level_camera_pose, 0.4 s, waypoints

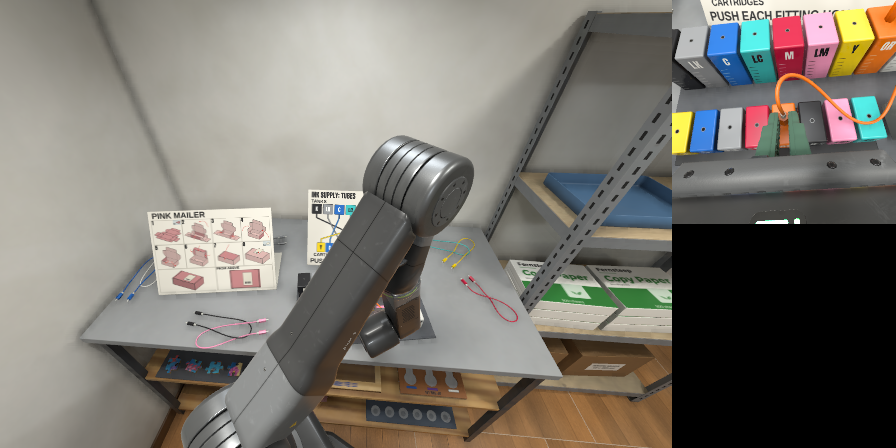R 74 700 453, -5 71 71, 100 0 7, 10. Base. Head -38 39. Camera 791, 0 62 78, 100 0 0
R518675363495571571600500507010 B500500500 E500500

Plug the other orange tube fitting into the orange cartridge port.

R518679364495570571600499507000
